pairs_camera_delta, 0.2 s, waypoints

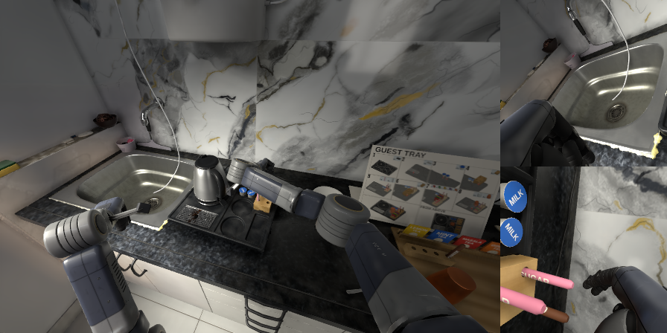R 99 53 740, 78 43 45, -18 -54 82, 96, tips 15 -12 123, 23 106 124, 6 106 125, -10 40 66, -21 39 59. L -382 170 548, -12 64 76, 48 71 -52, 0, tips 21 -44 80, 17 -48 125, 6 -44 74, -10 -40 66, -22 -39 60. Base. Camera 1473, 0 -80 -61

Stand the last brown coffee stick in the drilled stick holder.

R: position x=+40 y=+12 z=-16 rotation rx=+3.1 ry=+3.0 rz=+7.3 grip=-25 thumb thumb_x=+0 thumb_y=+18 thumb_z=+2 index index_x=+0 index_y=-17 index_z=+2 middle middle_x=+0 middle_y=-13 middle_z=+0 ring ring_x=+0 ring_y=+0 ring_z=+0 little little_x=+0 little_y=+0 little_z=+0 | L: position x=+0 y=+0 z=+0 rotation rx=+0.2 ry=-0.2 rz=+0.0 thumb thumb_x=+1 thumb_y=+0 thumb_z=+0 index index_x=+0 index_y=+0 index_z=+0 middle middle_x=+0 middle_y=+0 middle_z=+0 ring ring_x=+0 ring_y=+0 ring_z=+0 little little_x=+0 little_y=+0 little_z=+0 | base forward=+0 left=+0 turn_left=+0.0
